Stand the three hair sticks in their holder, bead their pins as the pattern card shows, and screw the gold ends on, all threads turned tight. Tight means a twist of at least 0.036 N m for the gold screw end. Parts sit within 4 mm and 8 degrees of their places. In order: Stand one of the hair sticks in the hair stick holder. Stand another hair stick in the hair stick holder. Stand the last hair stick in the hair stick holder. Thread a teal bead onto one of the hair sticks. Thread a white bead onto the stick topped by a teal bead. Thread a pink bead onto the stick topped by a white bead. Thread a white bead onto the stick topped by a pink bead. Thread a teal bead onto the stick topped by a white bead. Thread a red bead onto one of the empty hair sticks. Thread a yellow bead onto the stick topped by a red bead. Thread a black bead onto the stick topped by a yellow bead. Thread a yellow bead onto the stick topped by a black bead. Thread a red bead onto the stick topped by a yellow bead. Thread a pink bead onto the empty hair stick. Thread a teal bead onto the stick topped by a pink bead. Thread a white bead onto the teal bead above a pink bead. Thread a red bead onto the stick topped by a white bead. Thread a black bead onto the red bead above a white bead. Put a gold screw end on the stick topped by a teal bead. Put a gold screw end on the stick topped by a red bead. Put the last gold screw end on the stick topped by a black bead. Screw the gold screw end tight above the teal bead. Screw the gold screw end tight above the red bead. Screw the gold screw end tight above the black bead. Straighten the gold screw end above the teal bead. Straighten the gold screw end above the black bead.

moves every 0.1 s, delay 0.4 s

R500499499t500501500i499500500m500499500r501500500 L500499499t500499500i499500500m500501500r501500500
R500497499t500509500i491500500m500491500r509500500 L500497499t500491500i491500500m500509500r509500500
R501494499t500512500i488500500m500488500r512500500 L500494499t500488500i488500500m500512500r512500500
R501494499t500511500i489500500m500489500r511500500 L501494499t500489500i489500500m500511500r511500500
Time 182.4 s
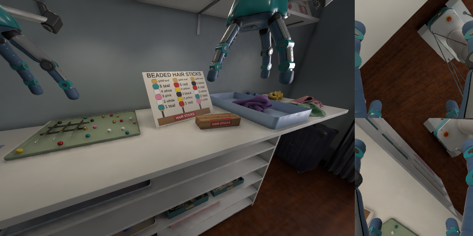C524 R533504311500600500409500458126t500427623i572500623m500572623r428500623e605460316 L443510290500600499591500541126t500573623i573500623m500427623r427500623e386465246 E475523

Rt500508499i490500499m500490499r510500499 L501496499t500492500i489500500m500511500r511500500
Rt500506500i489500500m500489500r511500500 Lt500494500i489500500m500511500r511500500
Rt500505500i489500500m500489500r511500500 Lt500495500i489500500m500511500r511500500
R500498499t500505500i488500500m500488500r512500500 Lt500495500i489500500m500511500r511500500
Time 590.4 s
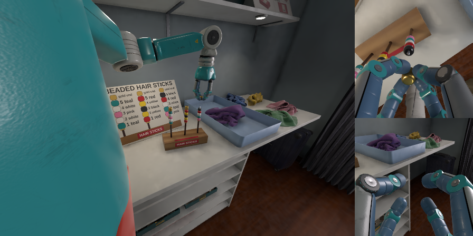C529 R556565253543500590564571469029t500478623i522500623m500521623r478500623e528550134 L529542374499600500588501548010t500507622i515500622m500484622r492500623e459498355 E558528

Li491497496r506497497
Li491497496r507497497
Li491497496r507497497
Li491497495r507497496
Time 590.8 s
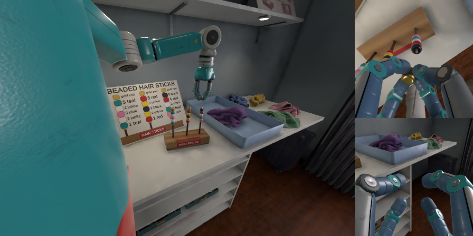C528 R556565254543500590564570469029t500478623i522500623m500521623r478500623e528550135 L529541374499600500588501548010t500507622i515500622m500484623r492500623e459498356 E558528

L500500500i491497496r507497496 B500500500
L505508502i491497496r507497496
L512518505i491497496r506497496
L510518505i491497496r506497497
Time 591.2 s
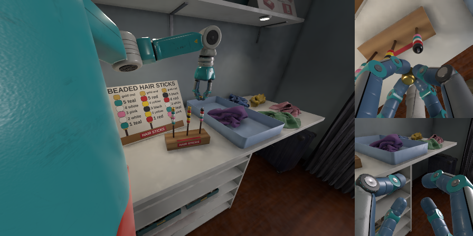C528 R556565254543500590564570469029t500478623i522500623m500521623r478500623e529550135 L529541374500600500588500548010t500507622i515500622m500484623r492500623e460498356 E558528

L504511502501500500500i491497496r506497497
L500507500i491497496r506497497
L499507499i491497496r507497497
L499507499i491497496r507497497
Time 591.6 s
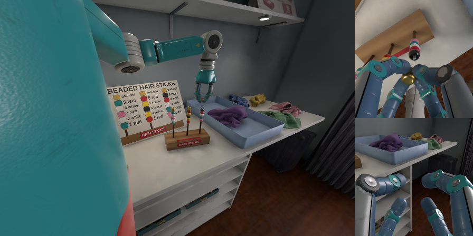C528 R556565254543500590564570469029t500478623i522500623m500521623r478500623e529550135 L532545375499600500588501548010t500507622i515500622m500484623r492500623e463500355 E558528

L500506500i491497495r507497496
L499503500i491497496r506497496
Lt500495497i490497495m500511495r507497496
L499502500t500494496i488497494m500512494r508497495
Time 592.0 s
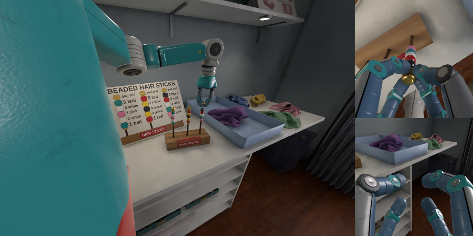C528 R556565254543500590564570469029t500478623i522500623m500521623r478500623e529550135 L533550376500600501588500548010t500507622i515500622m500484623r492500623e464502355 E558528

Lt500493496i487497494m500513494r509497495
Li487497494m500512494r509497495
L499495500i487497494r509497496
L498488499t500494497i487497494r509497496
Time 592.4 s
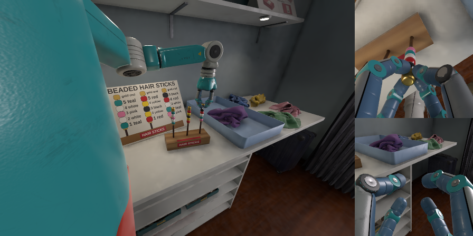C528 R556565254543500590564570469029t500478623i522500623m500521623r478500623e529550135 L533551376500600501588500548009t500507622i515500622m500484622r493500622e464502355 E558528

L496481497t500495498i489497495m500510496r507497497
L493480493t500497498i491497496m500508497r505497497
L494486495499500500500i491497496m500510496r505497497
L497494498i491497496m500511495r505497497
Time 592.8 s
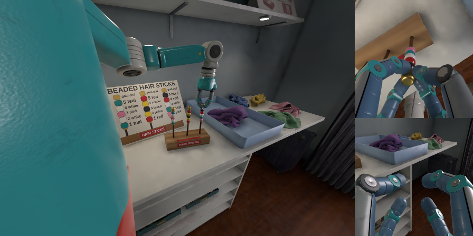C528 R556565254543500590564570469029t500478623i522500623m500521623r478500623e529550135 L533551376499600501588500548009t500506622i515500622m500484622r493500622e464502355 E558528

Li491497496r506497497
Li491497496r506497497
Li491497496r506497497
Li491497496r506497497
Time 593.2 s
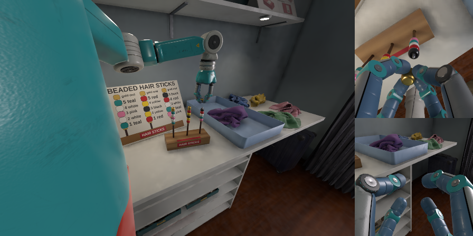C528 R556565254543500590564570469029t500478623i522500623m500521623r478500623e529550135 L530544374499600500588500548010t500507622i515500622m500484623r493500622e461499356 E558528

Li491497496r506497497
L501499500i491497496r506497497
Li490497496r506497497
Li490497496r506497497
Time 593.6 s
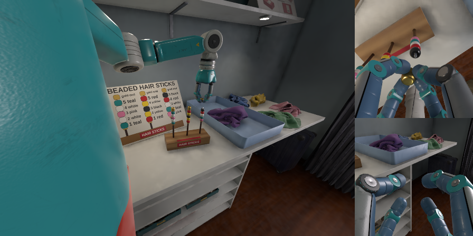C528 R556565254543500590564570469029t500478623i522500623m500521623r478500623e529550135 L530544374499600500588501548010t500507622i515500622m500484623r493500622e461499356 E558528

Li490497495r506497497
Li490497495r506497497
L502501500501500500500i490497495r506497497
L507506501502500501500i491497495r506497497
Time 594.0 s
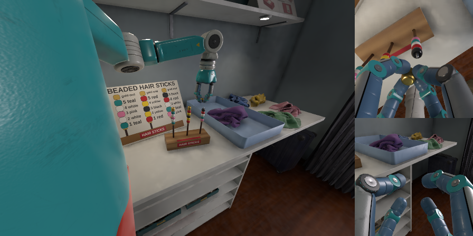C528 R556565254543500590564570469029t500478623i522500623m500521623r478500623e529550135 L531544374499600500588501548010t500507622i515500622m500484623r493500622e462499356 E558528

L509510502502500502500i491497495r506497497
L506510502i491497496r506497497
L502508500i491497496r506497497
L499506500i491497496r506497497
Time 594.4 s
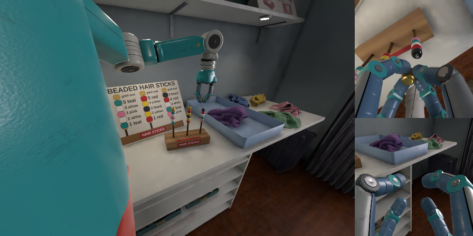C528 R556565254543500590564570469029t500478623i522500623m500521623r478500623e529550135 L531544374499600500588500548010t500507622i515500622m500484623r493500622e462499356 E558528

L499506500i490497496r505497497
L499507500i490497496r505497497
L499506500i490497496r505497497
Li490497495r506497497
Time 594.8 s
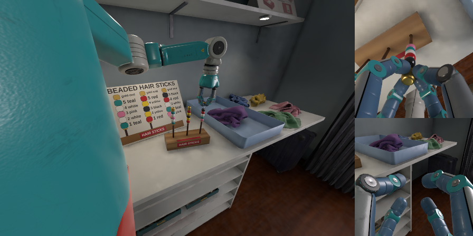C528 R556565254543500590564570469029t500478623i522500623m500521623r478500623e529550135 L534549375497600502588501547009t500507622i515500622m500484623r493500622e465501355 E558528

Li490497495r506497497
Li490497495r505497497
Li491497495r506497497
L500498499t500498499i495498497m500506497r503498498
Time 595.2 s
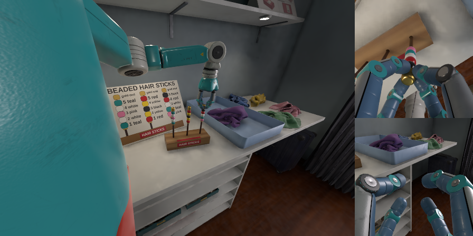C528 R556565254543500590564570469029t500478623i522500623m500521623r478500623e529550135 L534552375498600502588501548010t500507622i515500623m500484623r492500622e465502354 E558528

Lt500499500i499500500m500501500r501500500
L500497500t500501500i501500500m500499500r499500500
L499498500t500503500i502500500m500497500r497500500
L497498501t500504500i503500500m500496500r496500500
L496498501t500509500i506500500m500494500r491500500
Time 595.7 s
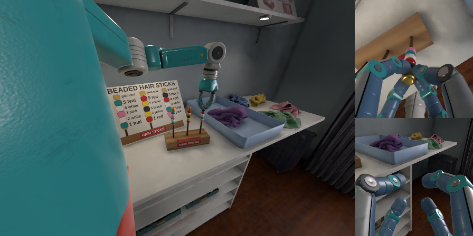C528 R556565254543500590564570469029t500478623i522500623m500521623r478500623e529550135 L534552375497600502588501548010t500507622i515500622m500484623r492500622e465502354 E558528

L497497501t500509500i506500500r491500500
L497495500i502500500m500498500
L499487499t500503501i499500500m500502500r496500501
L501473497m500503500
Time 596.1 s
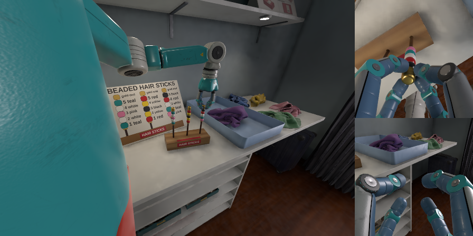C528 R556565254543500590564570469029t500478623i522500623m500521623r478500623e529550135 L533552375498600502588501548016t500510622i517500623m500481623r490500622e465502354 E558528

L509466490500497499500
L522472477500491499500t500501500e517489501
L532482467500487500500e527486500
L536487462500485500500e531486498
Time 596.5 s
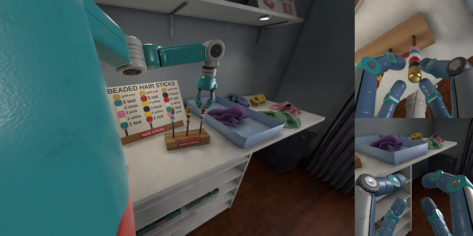C528 R556565254543500590564570469029t500478623i522500623m500521623r478500623e529550135 L532550375497600502588501548028t500519623i521500623m500478623r482500622e464501355 E558528

L535488462500485500500e532489495
L535488462500486499500e534489493
L536487462500486499500e536490490
L535488462500486499500e536493487
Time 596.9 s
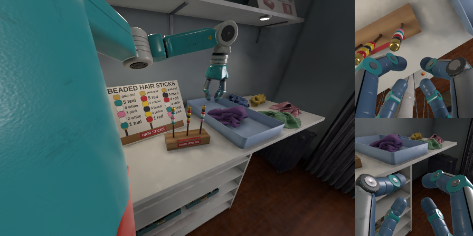C528 R556565254543500590564570469029t500478623i522500623m500521623r478500623e529550135 L541539366498600502582501557026t500520623i520500623m500480623r481500623e471495356 E558528

L535488462499486499500e536488486
L535488462499486499500e537487483
L535487462500485499500
L535489461500485500500
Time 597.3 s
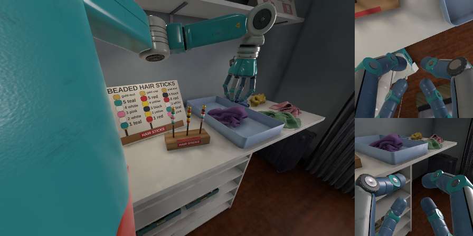C528 R556565254543500590564570469029t500478623i522500623m500521623r478500623e529550135 L556534350498600502568500573027t500520623i520500623m500480623r481500623e485490353 E558528

L530493462500485500500
L521500463500484499500
L510508464500483499500
L503514464500482499500
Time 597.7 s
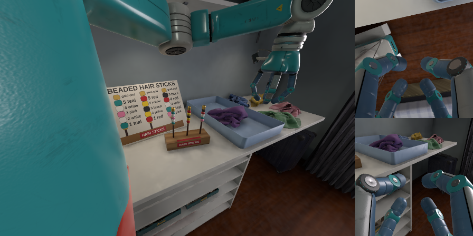C528 R556565254543500590564570469029t500478623i522500623m500521623r478500623e529550135 L571529334499600501551500586027t500520623i520500623m500480623r481500623e501486345 E558528

L500518464500482499500
L499518465500482499500
L499518465500482499500
L499517466500482499500
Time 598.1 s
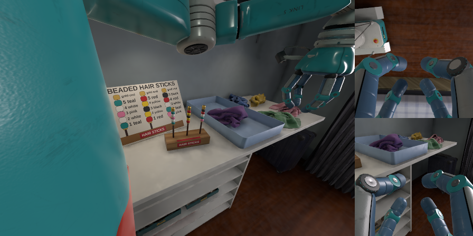C528 R556565254543500590564570469029t500478623i522500623m500521623r478500623e529550135 L581529318499600501529500596027t500520623i520500623m500480623r481500623e512486335 E558528

L499513473500486500500
L499505487499493500500
hold
hold
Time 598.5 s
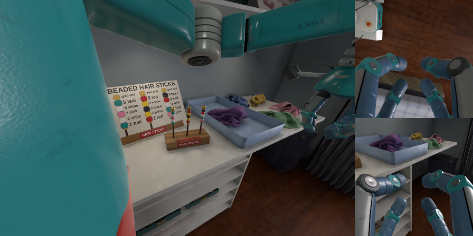C528 R556565254543500590564570469029t500478623i522500623m500521623r478500623e529550135 L581537302500600501502499600027t500520623i520500623m500480623r481500623e515493330 E558528

hold
B502500498
B508500492
L500500500 B518500481
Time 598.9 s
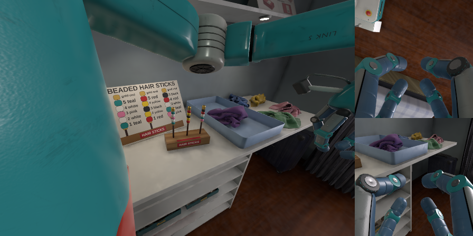C528 R556565254543500590564570469029t500478623i522500623m500521623r478500623e529550135 L581541295500600500489500599027t500520623i520500623m500480623r481500623e516496327 E558528

B529499470
B538499461
L502499500 B546499453
R500499500 B553497447
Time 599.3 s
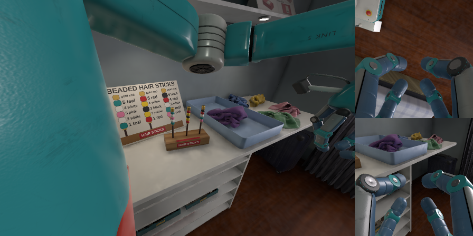C528 R556565254543500590564570469029t500478623i522500623m500521623r478500623e529550135 L581541295500600500489500599027t500520623i520500623m500480623r481500623e517496328 E558528

L501499499 B561495441
R503500499 B565495439
B567495438
B570493439
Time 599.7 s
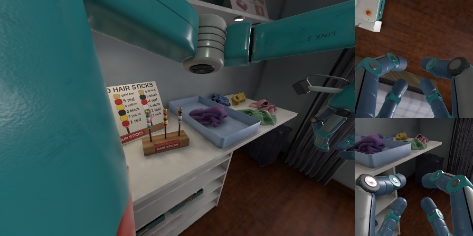C528 R556565254543500590564570469029t500478623i522500623m500521623r478500623e529550135 L581541295500600500489500599027t500520623i520500623m500480623r481500623e516496327 E558528

B569492446
B566492450
B561491455
B556490466
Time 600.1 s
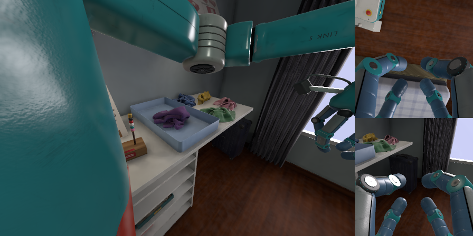C528 R556565253543500590564570469029t500478623i522500623m500521623r478500623e529550134 L581541295500600500489500599027t500520623i520500623m500480623r481500623e517496327 E558528

B550489475
L500499500 B543488481
B534487490
R496497499 L496497499 B525487501
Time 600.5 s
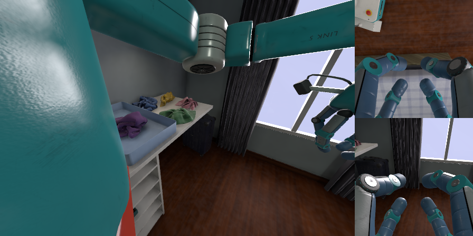C528 R556565253543500590564570469029t500478623i522500623m500521623r478500623e529550134 L581541295500600500489500599027t500520623i520500623m500480623r481500623e516496327 E558528

R497498499 B515486512
B507485519
B503486518
B502487513
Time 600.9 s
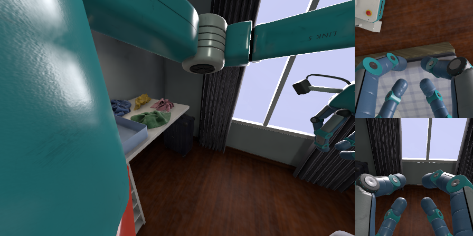C528 R556565253543500590564571469029t500478623i522500623m500521623r478500623e528550134 L581542295499600500489500599027t500520623i520500623m500480623r481500623e516496327 E558528

B503487515
B503488521
B502488528
R499498500 L498498500 B502489530
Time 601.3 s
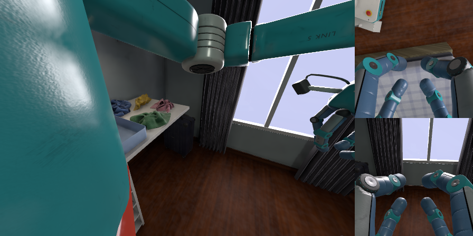C528 R556565254543500590564570469029t500478623i522500623m500521623r478500623e529550135 L581541295500600500489500599027t500520623i520500623m500480623r481500623e516496327 E558528

B502490533
B502491540
B503492545
L499499500 B503493549
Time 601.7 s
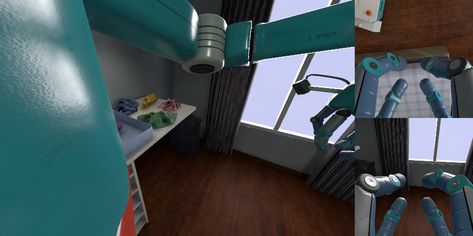C528 R556565254543500590564570469029t500478623i522500623m500521623r478500623e529550135 L581541295500600500489500599027t500520623i520500623m500480623r481500623e516496327 E558528

B503494554
B503495558
R499499501 B503496564
B503498567
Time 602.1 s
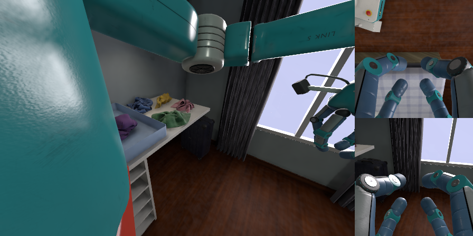C528 R556565254543500590564570469029t500478623i522500623m500521623r478500623e529550135 L581541295500600500489500599027t500520623i520500623m500480623r481500623e516496327 E558528

L499499500 B503499570
B503501574
B502503578
B501505581
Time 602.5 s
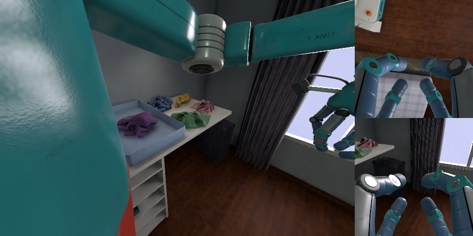C528 R556565254543500590564570469029t500478623i522500623m500521623r478500623e529550135 L581541296500600500489500599027t500520623i520500623m500480623r481500623e516496327 E558528

L500498500 B501507581
B501509582
L500499501 B501511585
B501513585
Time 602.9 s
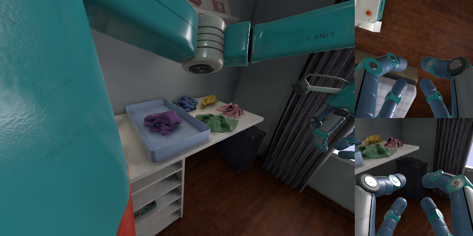C528 R556565254543500590564570469029t500478623i522500623m500521623r478500623e529550135 L580541296500600500489500599027t500520623i520500623m500480623r481500623e516496328 E558528

B501515585
B501518583
B502520586
L499499500 B503523587
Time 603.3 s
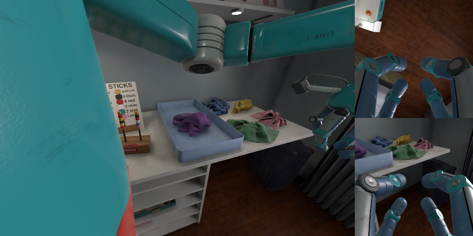C528 R556565254543500590564570469029t500478623i522500623m500521623r478500623e529550135 L580541296500600500489500599027t500520623i520500623m500480623r481500623e516496327 E558528

R500499501 B504525585
B505528577
B504530572
B503532571
